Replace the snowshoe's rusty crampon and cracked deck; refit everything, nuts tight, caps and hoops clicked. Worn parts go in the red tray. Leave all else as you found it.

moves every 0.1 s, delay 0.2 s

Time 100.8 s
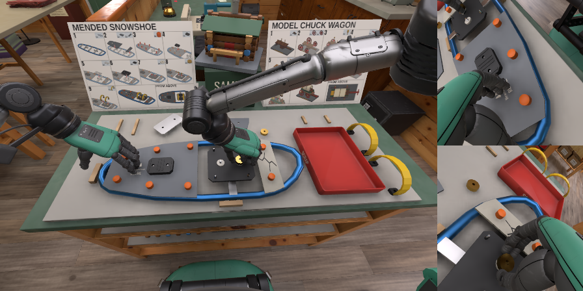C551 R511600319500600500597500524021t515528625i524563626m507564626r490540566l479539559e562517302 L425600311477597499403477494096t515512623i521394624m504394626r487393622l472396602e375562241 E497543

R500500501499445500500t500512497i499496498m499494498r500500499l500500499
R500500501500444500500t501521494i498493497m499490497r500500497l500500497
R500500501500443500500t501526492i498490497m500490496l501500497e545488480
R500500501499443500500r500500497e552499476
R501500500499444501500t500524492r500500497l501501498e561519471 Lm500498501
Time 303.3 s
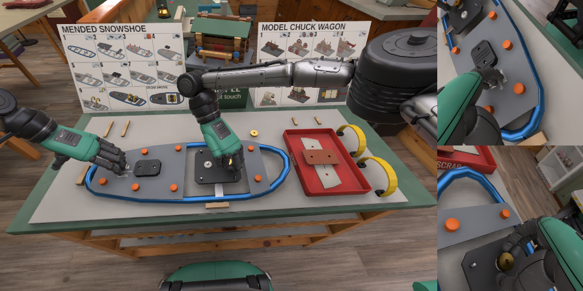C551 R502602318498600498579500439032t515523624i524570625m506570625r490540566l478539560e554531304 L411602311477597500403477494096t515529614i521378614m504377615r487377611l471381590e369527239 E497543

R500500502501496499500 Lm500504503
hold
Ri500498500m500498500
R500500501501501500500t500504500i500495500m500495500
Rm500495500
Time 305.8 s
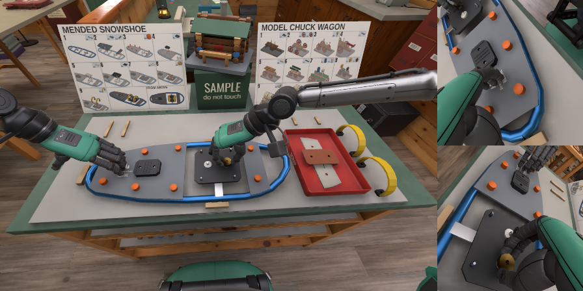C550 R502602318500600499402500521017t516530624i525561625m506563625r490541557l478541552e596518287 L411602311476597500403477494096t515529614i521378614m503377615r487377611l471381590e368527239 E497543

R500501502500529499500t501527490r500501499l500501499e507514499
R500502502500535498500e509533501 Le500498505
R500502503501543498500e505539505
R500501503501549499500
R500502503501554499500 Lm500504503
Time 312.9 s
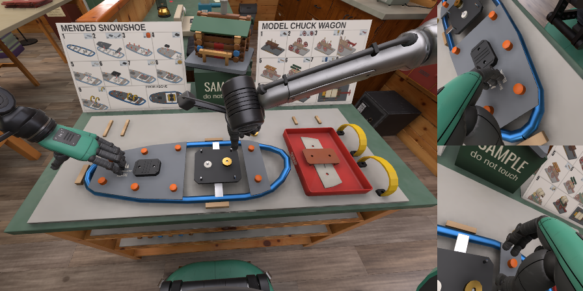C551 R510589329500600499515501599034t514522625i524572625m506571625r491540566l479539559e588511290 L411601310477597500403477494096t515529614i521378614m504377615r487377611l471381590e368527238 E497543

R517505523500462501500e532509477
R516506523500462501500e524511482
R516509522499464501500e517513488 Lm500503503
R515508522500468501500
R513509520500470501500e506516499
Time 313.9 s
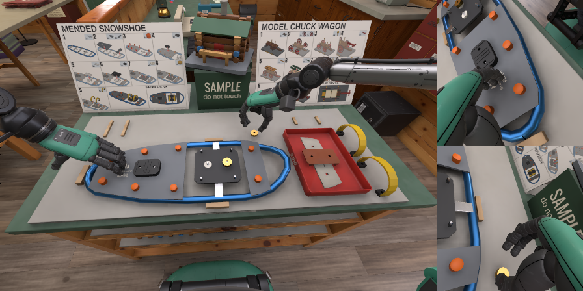C551 R525597349501600499411501546034t514522625i524572625m506571625r491540566l479539560e602529283 L411602311477597500403477494096t515529614i521378614m504378615r487377611l471381590e368527239 E497543

R501504505501491501500
Lm499503502
R500500500
hold
hold
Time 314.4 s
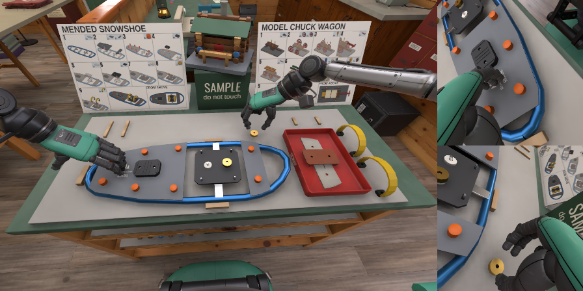C551 R528601353499600500402500522034t514522625i524572625m506571625r491540566l479539560e600534286 L411602311477597500403477494096t515529614i521378614m504378615r487377611l471381590e369527239 E497543

R499509501500499499500
R500518502
R500522501500499499500
R499518501
R499511501
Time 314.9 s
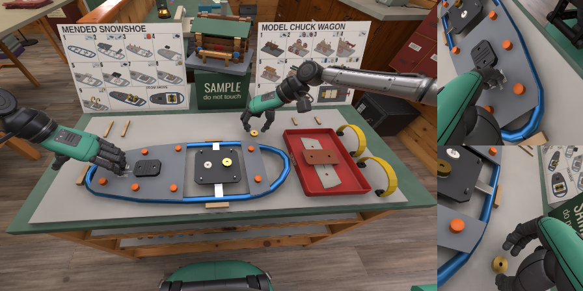C551 R528606353500600500402501521034t514522625i524572625m506571625r491540566l479539560e599536286 L411602311477597500403477494096t515529614i521378614m504378615r487377611l471381590e369527239 E497543

hold
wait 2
Rt501507500i500495500m500495500
hold
Rt501506500i500494500m500495500
Rt500505500i500494500m500494500
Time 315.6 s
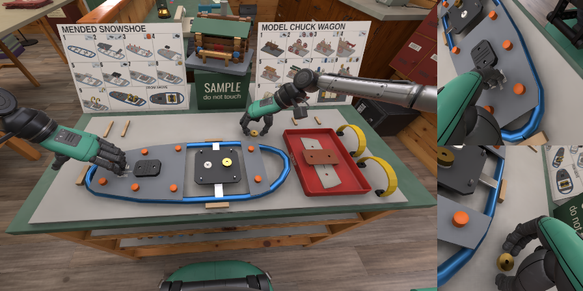C551 R528609353501600500402501521028t515526625i524569626m506568626r491540566l479539560e598537287 L411602311477597500403477494096t515529614i521378614m504378615r487377611l471381590e369527239 E497543

Rt500505500i500494500
Rt500502499i500499499m500499499
Rt500507498i499498499m500498498l500500499 Lm500502503
Rt501512496i499497498m500496497r500500497l501500497
Rt501513496i499495499m500494498
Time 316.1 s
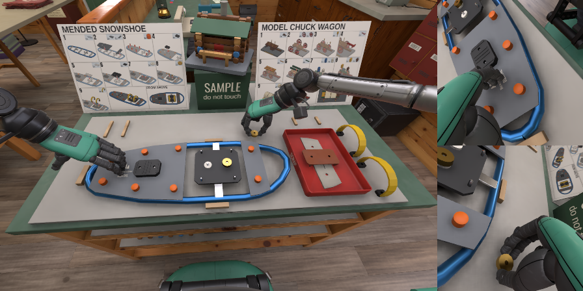C551 R528609353501600500402501521021t515529625i524564625m506565626r491540566l479539560e598537287 L411602311477597500403477494096t515529614i521378614m504378615r487377611l471381590e369527239 E497543

Ri499494499r500500497l501501497
R499493500500497500500r500500497l501500497
R499480500500493500500i499493498l500500498 Lm500503503
R498468499500484500500r499500497l500500498e495490505
R496462498499473500500e487490510
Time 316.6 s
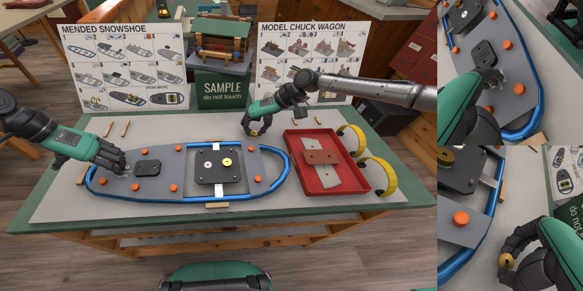C551 R528607353501600500402501518019t515531624i524565626m506565625r491540561l479539555e598537287 L411602311477597500403477494096t515529614i521378614m504377615r487377611l471381590e369527239 E497543

R492463495499464500500i499495498r500501497l500501498e479492516
R489468493499461500500e474493518
R487475490499461500500e470494520
R484479488499461500500r499501498l500501498e469494517 Lm500502502
R482484485499460500500e468494515
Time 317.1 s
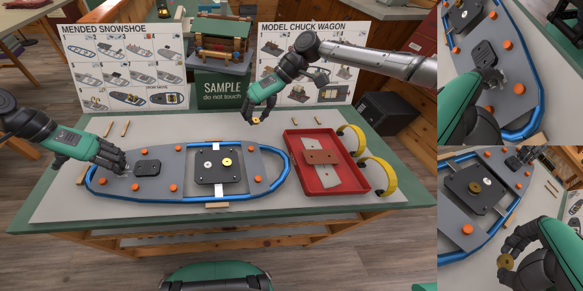C551 R525590351500600501406501465019t515531624i524564625m506565625r491541558l479540553e589532294 L411602311477597500403477494096t515529614i521378614m504378615r487377611l471381590e368527239 E497543

R480489483499460500500
R479494482499461499500m500494498r500502499 Lm499502502
R477498480500461499500
R476501479500461499500e469499509
R476504478499461500500e468497508
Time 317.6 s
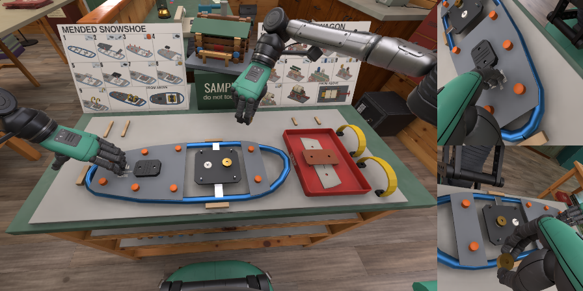C551 R516583342500600501450500413019t515531624i524564625m506565625r490542556l478541551e573531301 L411602311477597500403477494096t515529614i521378614m504377615r487377611l471381590e369527239 E497543

R476506478499461499500e469498506
R475507478500461499500e469498505
R474509478500462500500e468492504
R475508479499462500500e469491502
R476509479499462499500e471495500
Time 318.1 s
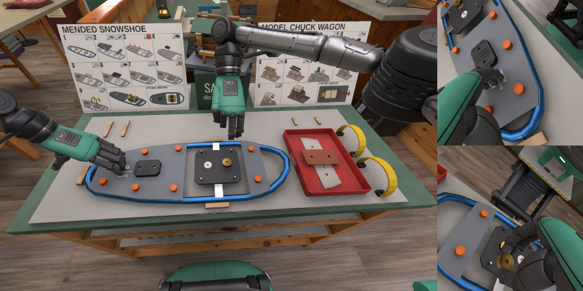C551 R503586331500600501518501402019t515531624i524564625m506565625r490543556l478541551e557529304 L411602311477597499403477494096t515529614i521378614m504377615r487377611l471381590e369527239 E497543

R476509479500461500500e472498500
R478508480500462500500e474497499
R479507481500462500500e477497498
R484505486500471499500 Lm500503502
R492503493500485499500
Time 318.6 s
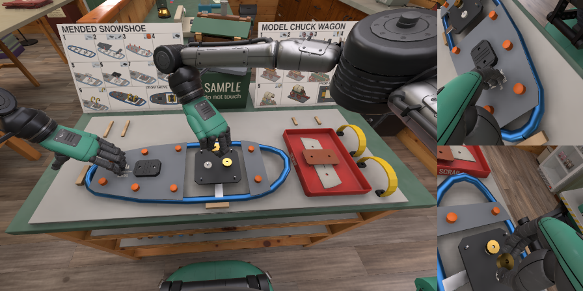C551 R492590320500600500576500436019t515531624i524564625m506565625r490543556l478541551e543527304 L411602311477597500403477494096t515529614i521378614m504377615r487377611l471381590e369527239 E497543

R498501499
Lm500503503
hold
R499504501
R499513501
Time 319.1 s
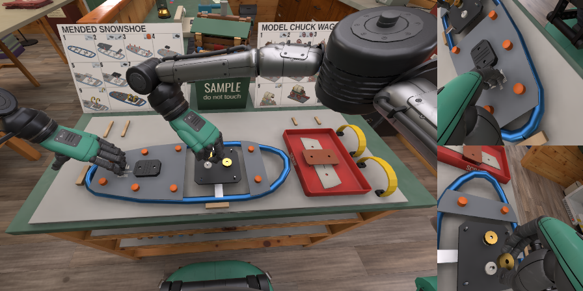C551 R488591317500600500588500452019t515531624i524564625m506565625r490543556l478541551e541527304 L411602311476597499403476494096t515529614i521378614m504378614r487377611l471381590e369527239 E497543

R499519501499501501500
R499519501
R499515501
R499511500
R500507500
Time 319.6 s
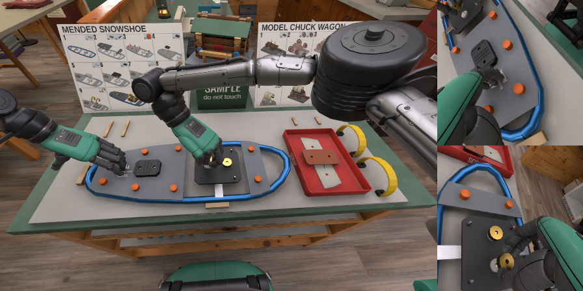C551 R488599317499600499587500451019t515531624i524564625m506565625r490543556l478541551e540531304 L411602311477597500403477494096t515529614i521378614m504377615r487377611l471381590e369527239 E497543

hold
hold
R499501501500522500500t501513497i499493499m500493497e504501500
R499501501500544500500t501516495i498492498m500491496
R499501501500555500500 Lm500503503
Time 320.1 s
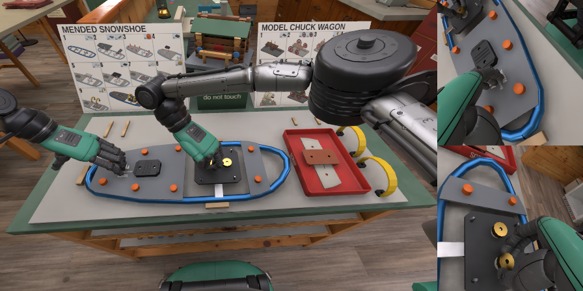C551 R488601317499600500586501450019t516531624i524564625m506565625r490543556l478541551e541532304 L411602311477597500403477494096t515529614i521378614m504377615r487377611l471381590e369527239 E497543

R500502501500556500500i498491497e529509502
R499502501499557500500
R499501501499557500500e542503499
R499502501500557501500
R500502501500557501500e553498492
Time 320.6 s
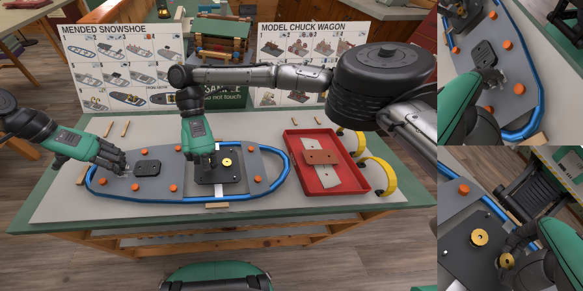C551 R488601317500600500507500400018t515531624i524564625m507564625r490543556l478541551e555536305 L411602311477597500403477494096t515529614i521378614m504378615r487377611l471381590e368527239 E497543

R500502501500557501500
R500502502500557500500e550492485
R500502502500557500500
R500502502500555501500e537480483
R500502502500548501500
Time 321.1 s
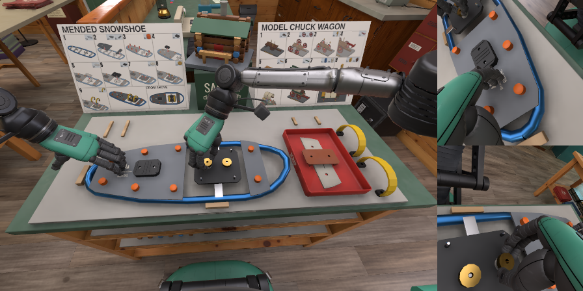C551 R488601317501600500420501440018t516531624i524564625m507564624r490543556l478541551e580533299 L411602311477597500403477494096t515529614i521378614m504378615r487377611l471381590e368527239 E497543

R500502502501541501500e511465490
R500502503501537500500
R500501503501533500500
R501501502500529500500e491470496
R501502501500527500500t500517495i498492498m499493498e501494498
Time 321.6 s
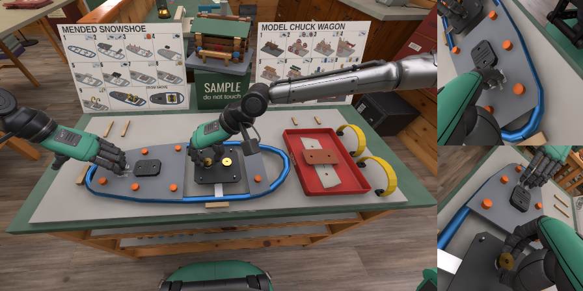C551 R488600317500600500401500513018t516531624i524564625m507563624r490543556l478541551e585515294 L411602311477597500403477494096t515529614i521378614m503377615r487377611l471381590e368527239 E497543

R500502501500527500500e508518501 Le500498504
R500503501500534499500e510538504
R500503502500545499500
R500503502501554499500
R500502502501557499500
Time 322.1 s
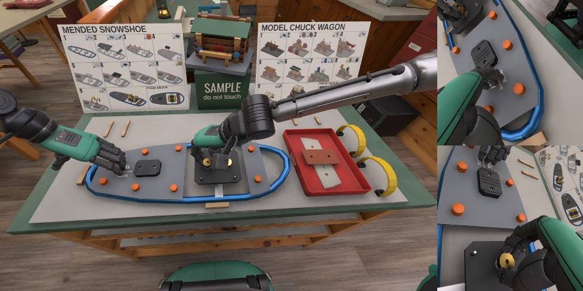C551 R488601317500600499422501563018t515531624i524564625m506564625r490543556l478541551e586523295 L411602311477597500403477494096t515529614i521378614m504377615r487377611l471381590e368527239 E497543

R500502502501557499500e455512519
R500502502501557498500e449508519
R500502501500557498500e445506515
R500502501500557498500 Lm501504502
R500501501500556498500e453514506
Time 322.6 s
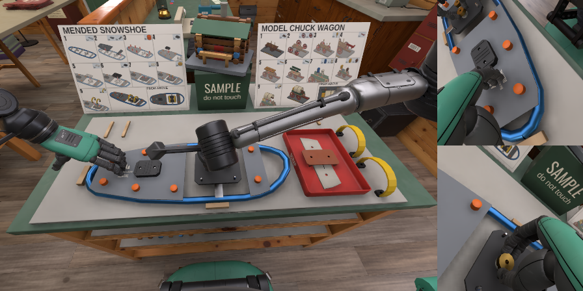C551 R488600317498600500511501599018t515530624i524563625m506563625r490543556l478541551e566529303 L411602311477597500403477494096t515529614i521378614m504377615r487377611l471381590e369527239 E497543

R500502500500556498500e454501502
R500501501500556498500e456483499
R500501501500556499500e461477496
R500501501500543499500e474484496
R500500501499522499500
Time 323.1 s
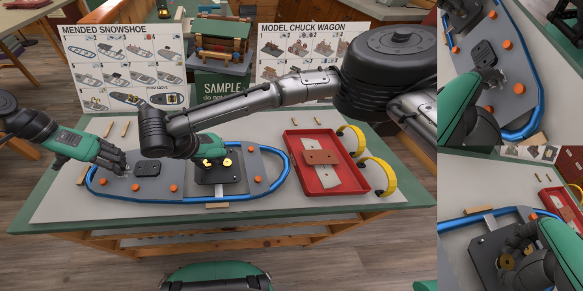C551 R488601317499600500589501545018t514530624i524563625m506563625r490543556l478541551e544527304 L411602311476597500403476494096t515529614i521378614m504377614r487377611l471381590e369527239 E497543

hold
R500501500 Lm500504504
Rt504516495
Rt502508498i499497499m500497499
R500501500500499500500t499500500i500499500m500501500
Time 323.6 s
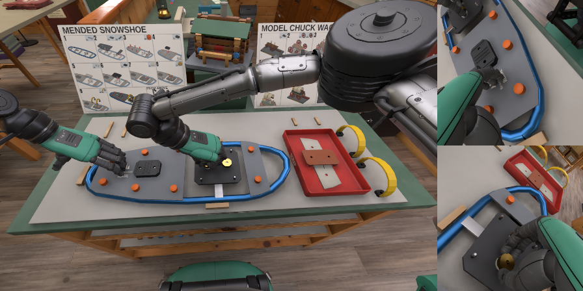C550 R488601317500600500598500517018t514531624i524563625m506564625r490543556l478541551e541526303 L411603311476597500403477494096t515529614i521378614m504377615r487377611l471381590e369527239 E497543

R500501501500498500500t499499500i500501500
Rt499498500i500501500m500502500
R500501501500486500500t500498500i500502500m500502500
R500500501499466500500t500497500i500504500m500504500
R501500501499451500500t500496500i500504500m500504500r500499502l501498502e519480499
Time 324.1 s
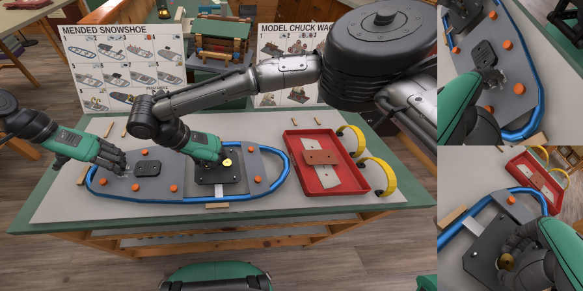C550 R488601317500600500598500520023t514528625i524565625m506566625r490543556l478541551e541525304 L411602311477597500403477494096t515529614i521378614m504378615r487377611l471381590e369527239 E497543

R500500501500445500500t501497500r500498506l500498505
R500500501500444500500m501501500r500499504l500499504
R500499501500444500500r500499503l500500503e538481495
R500500501500445501500i500501500r500498504e543481493
R500500501499445501500l500500502
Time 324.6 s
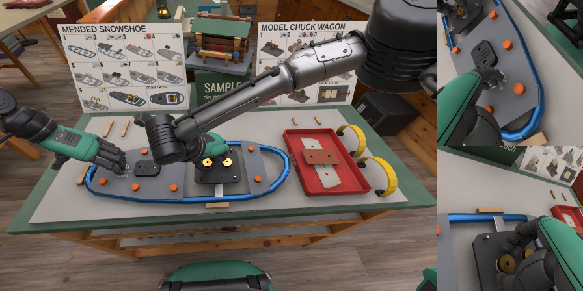C551 R488601317500600500545500589031t515524625i524569625m506570625r490541560l478540555e555515302 L411602311477597500403477494096t515529614i521378614m504377615r487377611l471381590e369527239 E497543

R500499501499444501500r500499503e547488486
R500501501499444501500r500500502l500500502
R500500501500444501500e536491484
R500500502500444501500r500501501l501500502 Lm499503502
R500499502500456501500r500501501e503475488
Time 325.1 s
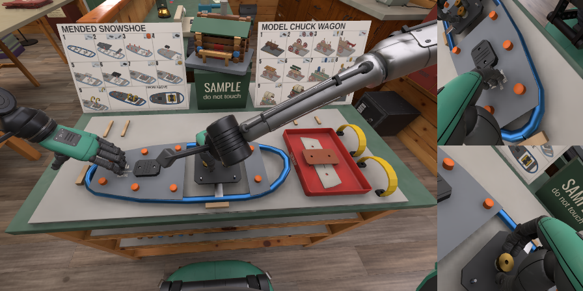C551 R488601317501600499450501587031t515524625i524570625m507570625r490539565l478540558e576509295 L411602311477597500403477494096t515529614i521378614m504378615r487377611l471381590e368527239 E497543

R499499503500474502500
R499499503499486501500
R499499503499490500500 Lm500503503
R499500501499490500500
R500499502500491500500e477479494
